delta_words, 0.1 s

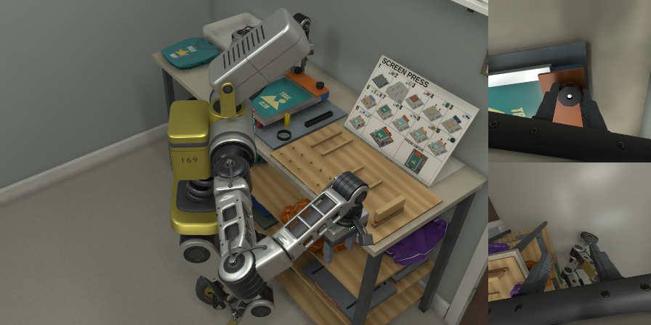R 220 995 798, 0 100 0, -81 0 -58, 60. L 214 1155 1880, 0 100 0, 97 0 23, 33. Base. Camera 2051, 0 66 75, 100 1 0

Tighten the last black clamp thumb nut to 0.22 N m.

R right 0 L right 0 cw 2 close 10 B500500500
